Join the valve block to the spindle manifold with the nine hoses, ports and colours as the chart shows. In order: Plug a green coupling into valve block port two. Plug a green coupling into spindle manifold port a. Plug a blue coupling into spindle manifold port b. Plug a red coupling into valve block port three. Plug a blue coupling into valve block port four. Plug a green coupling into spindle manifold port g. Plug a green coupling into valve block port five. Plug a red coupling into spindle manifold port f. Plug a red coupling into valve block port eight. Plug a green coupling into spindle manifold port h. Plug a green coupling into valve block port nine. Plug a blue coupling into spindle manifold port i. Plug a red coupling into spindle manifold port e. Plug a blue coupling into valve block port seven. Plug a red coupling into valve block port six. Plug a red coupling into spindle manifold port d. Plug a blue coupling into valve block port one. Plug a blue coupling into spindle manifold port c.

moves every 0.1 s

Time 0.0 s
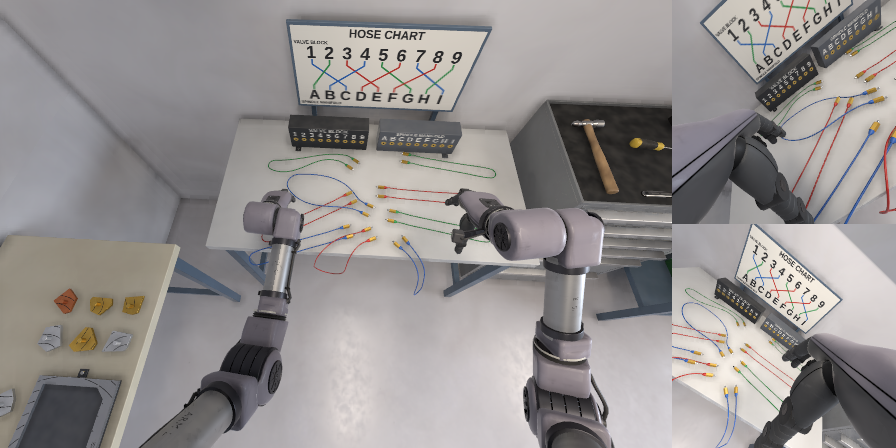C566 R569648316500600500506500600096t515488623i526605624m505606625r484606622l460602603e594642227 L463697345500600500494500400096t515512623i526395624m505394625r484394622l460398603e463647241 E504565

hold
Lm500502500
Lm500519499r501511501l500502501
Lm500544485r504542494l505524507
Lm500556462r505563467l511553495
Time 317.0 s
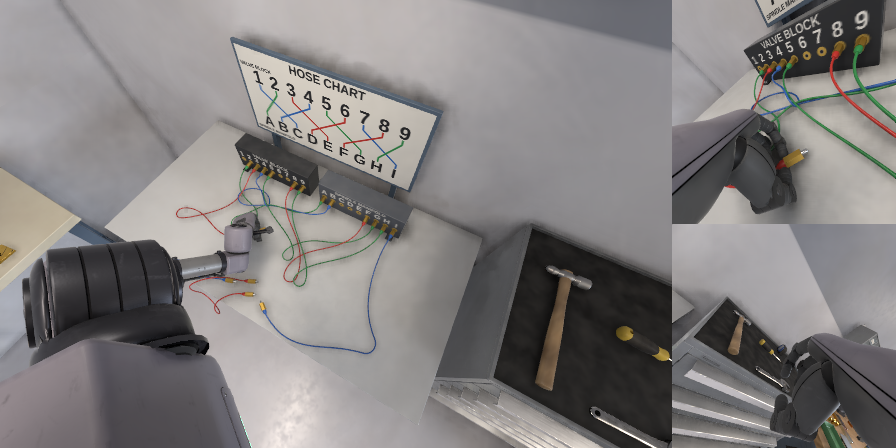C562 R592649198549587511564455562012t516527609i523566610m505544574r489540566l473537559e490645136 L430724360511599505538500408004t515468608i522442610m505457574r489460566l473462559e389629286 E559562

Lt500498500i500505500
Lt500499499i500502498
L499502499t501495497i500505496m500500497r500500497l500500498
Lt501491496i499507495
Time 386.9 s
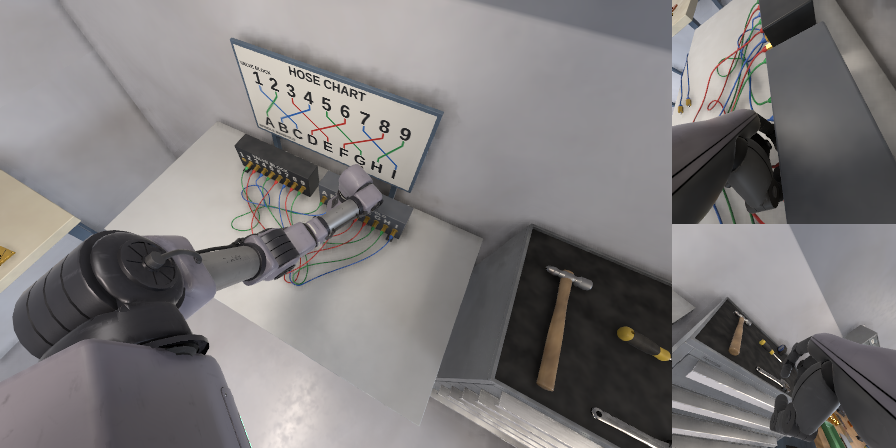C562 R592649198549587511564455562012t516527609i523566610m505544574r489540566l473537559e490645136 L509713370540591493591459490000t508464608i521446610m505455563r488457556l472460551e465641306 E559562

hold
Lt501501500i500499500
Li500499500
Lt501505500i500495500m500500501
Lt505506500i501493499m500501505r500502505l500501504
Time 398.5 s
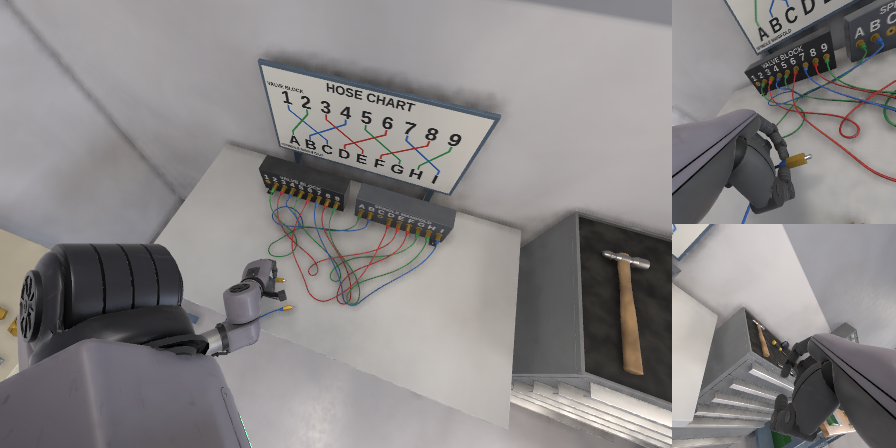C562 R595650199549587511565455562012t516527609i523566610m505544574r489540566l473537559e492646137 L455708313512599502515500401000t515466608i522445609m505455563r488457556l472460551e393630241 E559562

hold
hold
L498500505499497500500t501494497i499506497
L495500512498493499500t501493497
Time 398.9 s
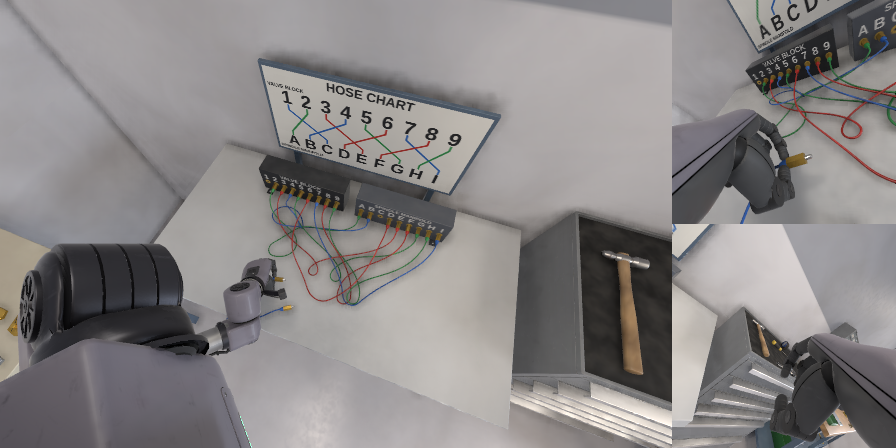C562 R595650198549587511565455562012t516527609i523566610m505544574r489540566l473537559e492646137 L454708314512599501518499402000t515465608i522445609m505455563r488457556l472460551e393630242 E559562

L490500524496486497500
L485501535494479496500t502493497i500507496
L481501545492474496500t502492497i499508496
L479501549490471496500t502491496i499509494
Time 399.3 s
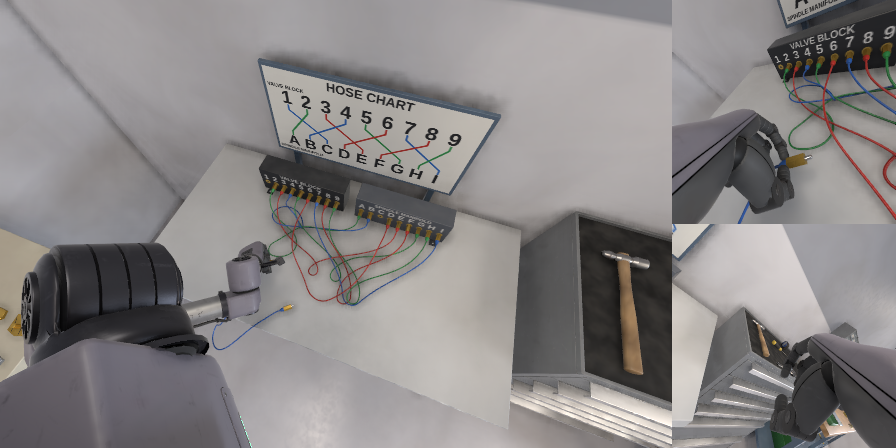C562 R595650199549587511565455562012t516527609i523566610m505544574r489540566l473537559e492646137 L448709328519598497546488412000t515465608i522446610m505455563r488457556l472460551e388630261 E559562

L479501549490470495500t502489496i499510494
L478501550490469495500t503488494i499512492
L478501550490469496500t503487494i499513492
L478501550490469496500t503486493i499514491
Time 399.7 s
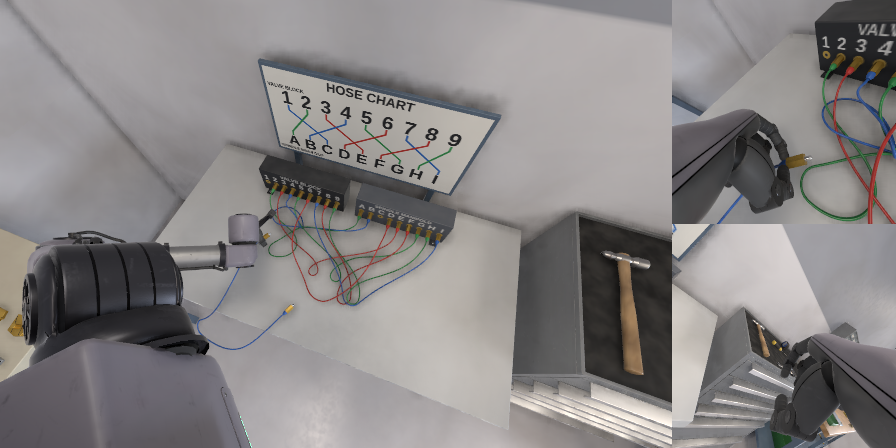C562 R595650199549587511565455562012t516527609i523566610m505544574r489540566l473537559e492646137 L440710348529596493577473442000t514465608i521446610m505455563r488457556l472460551e384620293 E559562

L476502552490468495500
L476501552490468495500
L480501551490470495500
L486502546492476496500
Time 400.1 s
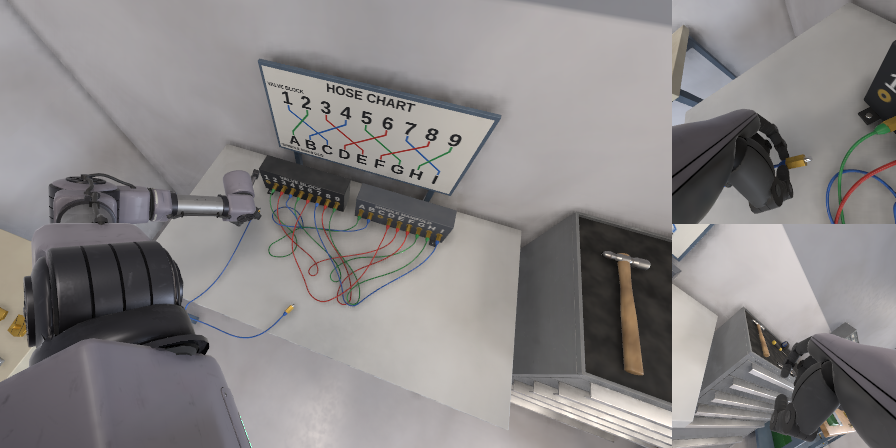C562 R595650199549587511565455562012t516527609i523566610m505544574r489540566l473537559e492646137 L431710370539592495591461484000t514464608i521446610m505455563r488457556l472460551e390608317 E559562

L493504540494483497500
L498506536496488499500
L504506532498494500500
L508506527
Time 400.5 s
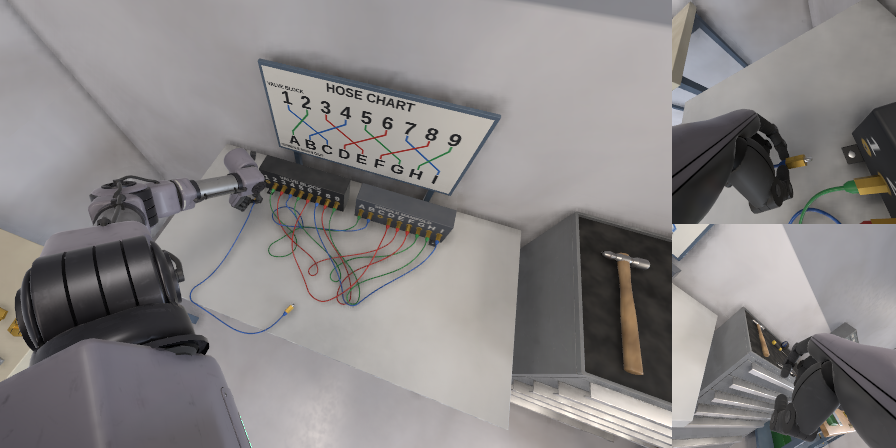C562 R595650199549586511565455562012t516527609i523566610m505544574r489540566l473537559e492646137 L431712383542591496591458500000t514464608i521446610m505455563r488457556l472460551e401617320 E559562

L509505522
L508503518
L505502513
L502501508
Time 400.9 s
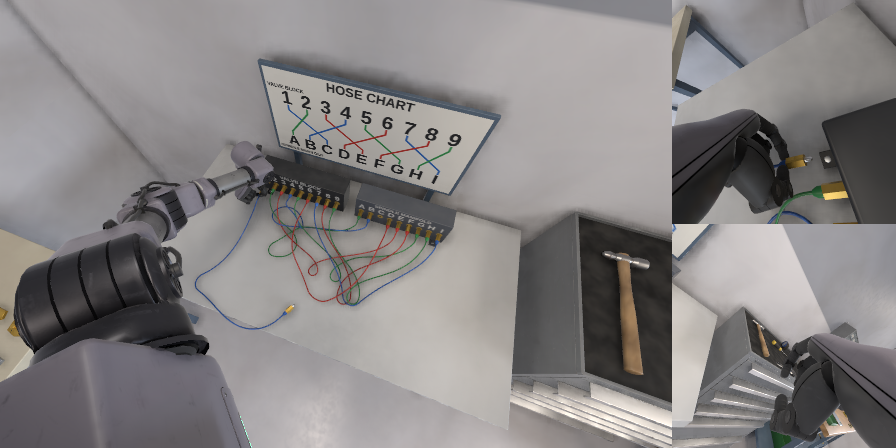C562 R595650199549586511565455562012t516527609i523566610m505544574r489540566l473537559e492647137 L434714391541591496591459499000t514464608i521446610m505455563r488457556l472460551e411623322 E559562

L501501503
hold
hold
hold
L501499503499500500500t505486493i499514490
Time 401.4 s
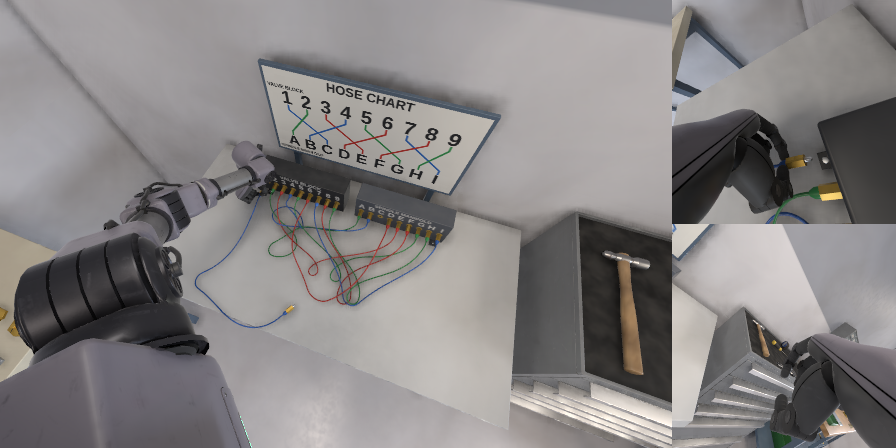C562 R595650199549587511565455562012t516527609i523566610m505544574r489540566l473537559e492646137 L434714392541591496591459499000t514464608i521446610m505455563r488457556l472460551e412624322 E559562

L501499506498500499500
L503498509497500499500
L503499510
L504499510498500500500
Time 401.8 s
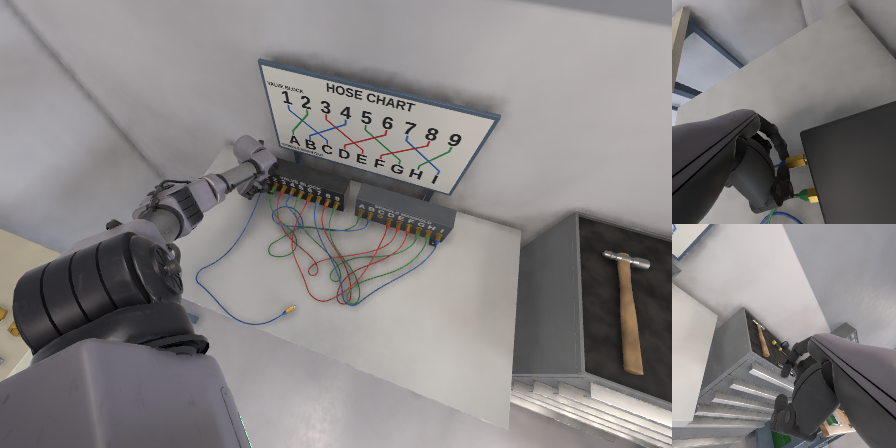C562 R595650199549586511565455562012t516527609i523566610m505544574r489540566l473537559e492646137 L435713395542590493591458500000t514465608i521446610m505455563r488457556l472460551e418625324 E559562

L504499510
L505498510
L504498508
L504497508
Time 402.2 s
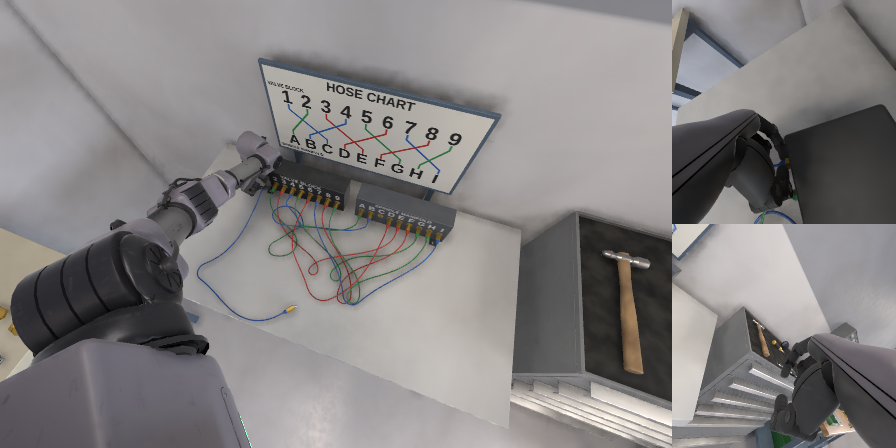C562 R594650198549587511565456562012t516527609i523566610m505544574r489540566l473537559e492646137 L437713398542590492591458501000t513464608i521446610m505455563r488457556l472460551e425626327 E559562

L504497508
L504497507
hold
hold
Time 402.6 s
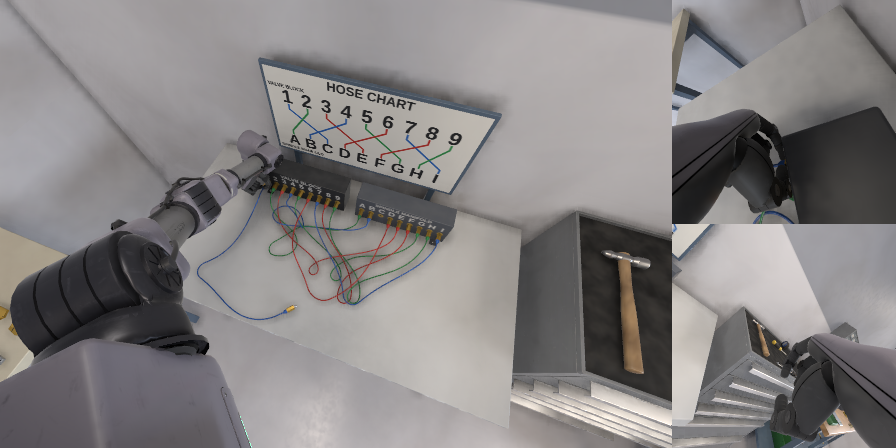C562 R594650198549587511565456562012t516527609i523566610m505544574r489540566l473537559e492646137 L437713398542590492591458501000t513464608i521446610m505455563r488457556l472460551e427626327 E559562

L504497507
L505496509t507482490i499519485
L507495512t508481489i499520484
L509494514
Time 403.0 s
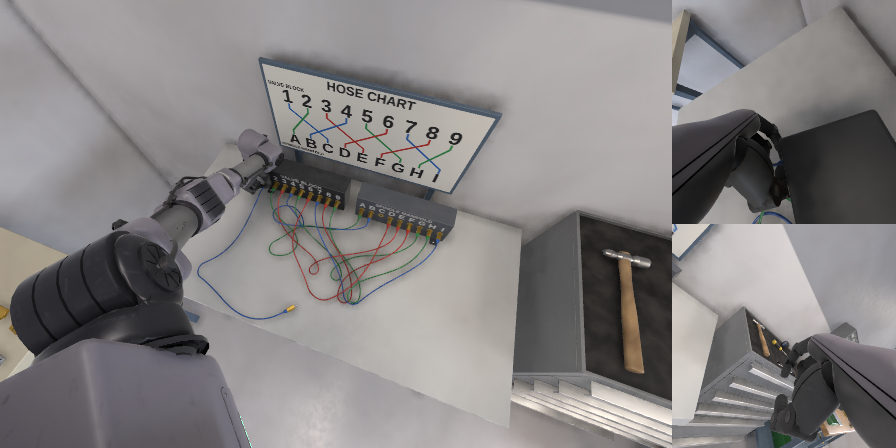C562 R594650198549587511565456562012t516527609i523566610m505544574r489540566l473537559e492646137 L437713399541591491591459502000t512463607i522446610m505455563r488457556l472460551e429626328 E559562

L510494516t507481489i499519485
L510494516
L509492517
L509492515
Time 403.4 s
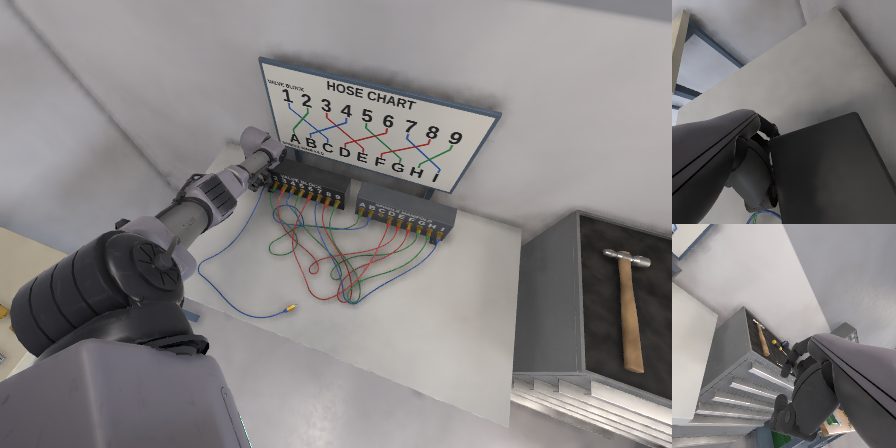C562 R592650199549587511565456562012t516527609i523566610m505544574r489540566l473537559e490646138 L436713402542591491591458502000t508462607i522445610m505455563r488457556l472460551e432625331 E559562

hold
hold
hold
L506493510
L504495507
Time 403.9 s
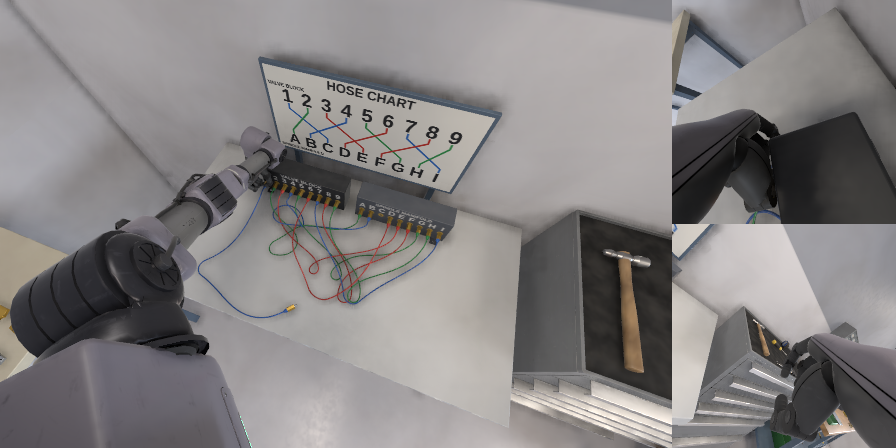C562 R592650199549587511565456562012t516527609i523566610m505544574r489540566l473537559e490646138 L436713402541591491591459502000t507461607i522445610m505455563r488457556l472460551e432625331 E559562

L502497504
L500499500
L498501497501501500500
L498502496
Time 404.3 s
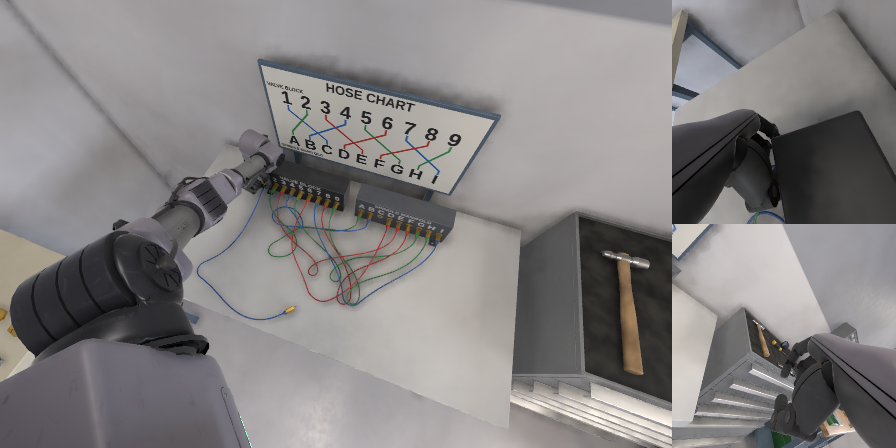C562 R595650199549587511565455562012t516527609i523566610m505544574r489540566l473537559e492646137 L438713400542591493591458501000t509462607i522445610m505455563r488457556l472460551e430626328 E559562

L498502496
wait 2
Lt508482489
Lt506486492i499515490
L499501499t502495498i500506497
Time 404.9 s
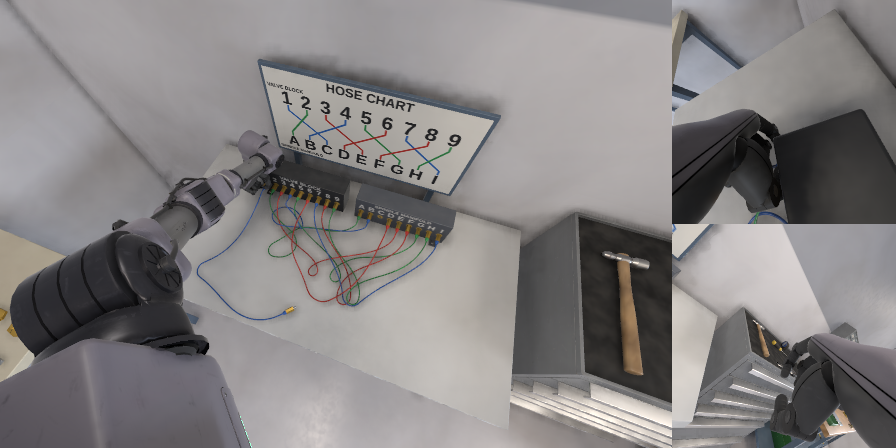C562 R596652202549586511565455562012t516527609i523566610m505544574r489540566l473537559e494648140 L440715403542591493591458500000t510463608i522446610m505455563r488457556l472460551e430628330 E559562

L500501500t500501500i500499500
L500500501
hold
Lt501501500i500499500
Lt501503500i500497500
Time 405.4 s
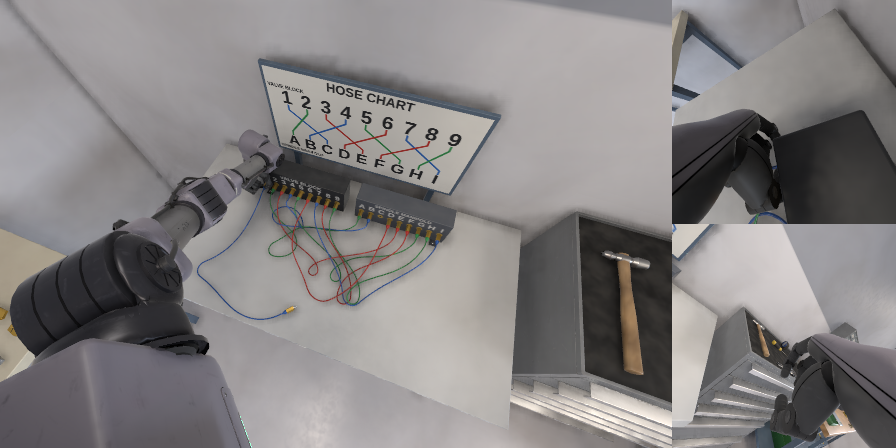C562 R595650199549587511565455562012t516527609i523566610m505544574r489540566l473537559e492646137 L437713400542591492591458501001t509465608i522444610m505455563r488457556l472460551e430626328 E559562

L500500500t503506500i501493500m500501503r500501503l500501502
Lt505506500m500502507r500501505l500501504
L499499500t506504500i500497499m500502507r500501505l500501504
L498497500t503500500m500501507r500501505l500501504
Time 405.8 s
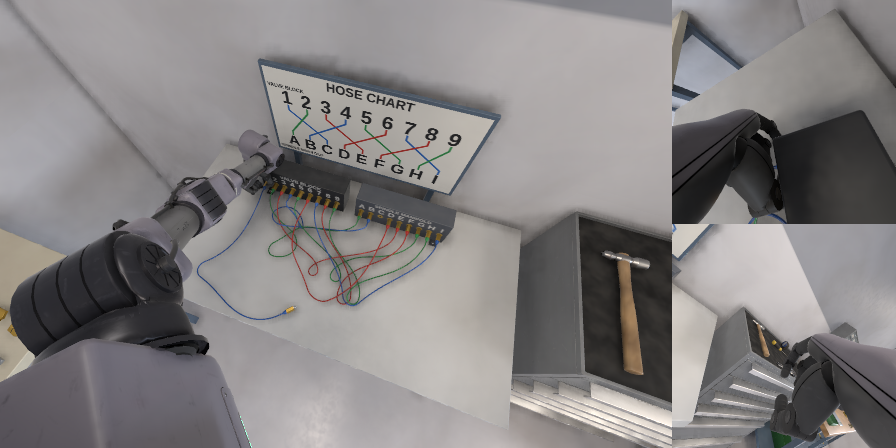C562 R595650199549587511565455562012t516527609i523566610m505544574r489540566l473537559e492646137 L437713400542591492591458500008t513470608i522438610m505456567r488458560l472461554e429626328 E559562

L496492498t501498501m500500505r500501504l500501504
L494487495t500499500i500499500r500502504l500501503
L491482489500501500500t500503500i500496500l500501502
L490478481500503500500t500503500m500500501l500501501
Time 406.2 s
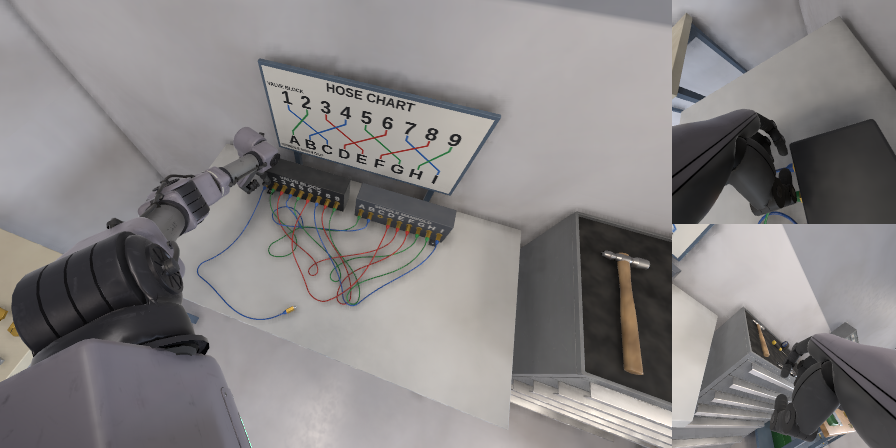C562 R595650199549587511565455562012t516527609i523566610m505544574r489540566l473537559e492646137 L436709399541591493591459500007t515470608i522438609m505457573r489460565l473462558e419623327 E559562

L491478468500508502500
L493483456501513504500
L496492451500516505500
L498498454500516505500
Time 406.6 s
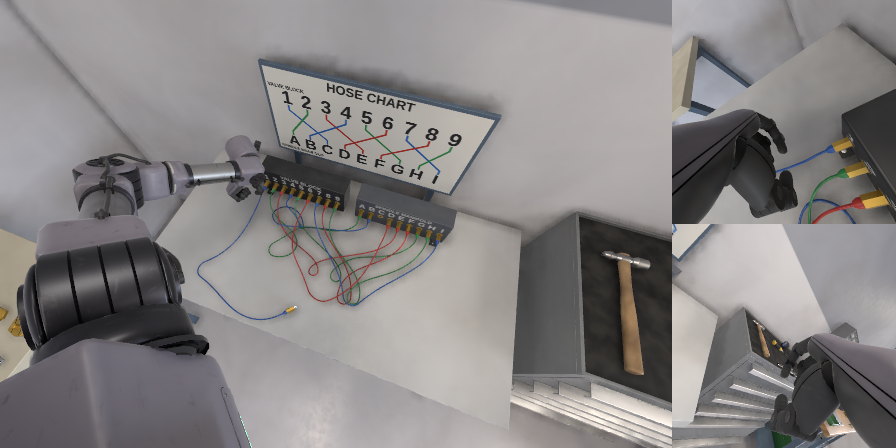C562 R594650199549587511565455562012t516527609i523566610m505544574r489540566l473537559e492646137 L432702382534593489592464485012t515473608i523434609m505457574r489460566l473462559e397605326 E559562

L500501463500514504500
L500501474500511503500
L500501486500506502500
hold
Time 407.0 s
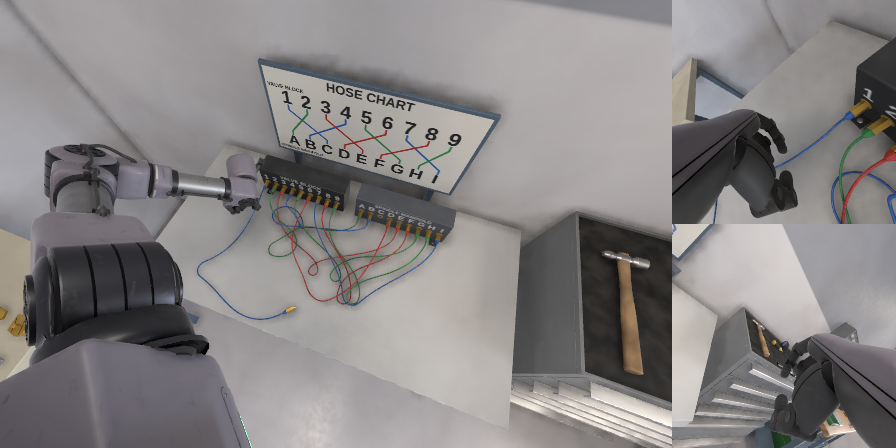C562 R595650199549587511565455562012t516527609i523566610m505544574r489540566l473537559e492646137 L431702371527595485591469471012t515473608i523434609m505457574r489460566l473462559e392598325 E559562

L500500499499501500500
hold
hold
hold
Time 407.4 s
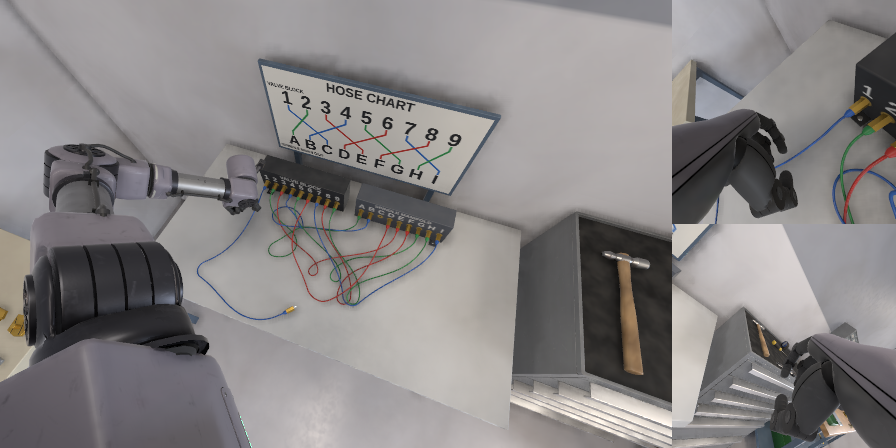C562 R595650199549587511565455562012t516527609i523566610m505544574r489540566l473537559e492646137 L431702370527595484590469470012t515473608i523434609m505457574r489460566l473462559e392598326 E559562

B501495501
B503484503
B506469506
B509455509
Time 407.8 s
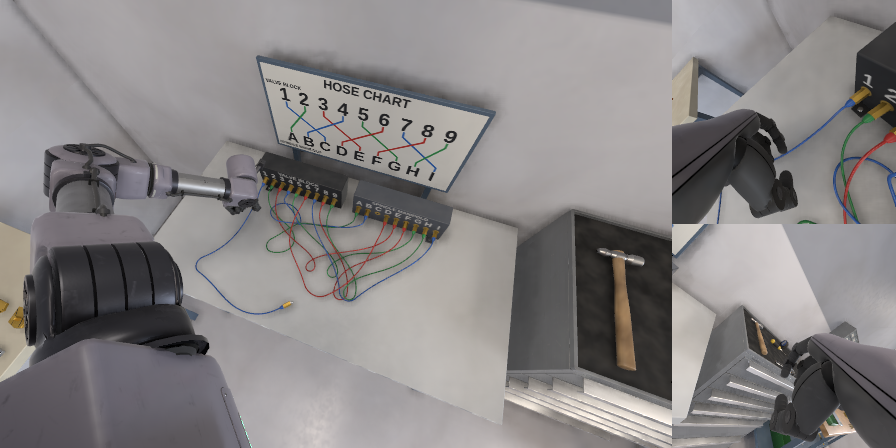C562 R590653194549587511565455562012t516527609i523566610m505544574r489540566l473537559e486650134 L426705366527595484590469470012t515473608i523434609m505457574r489460566l473462559e386601323 E559562

B511444512
B511442512
B511443512
B509451510
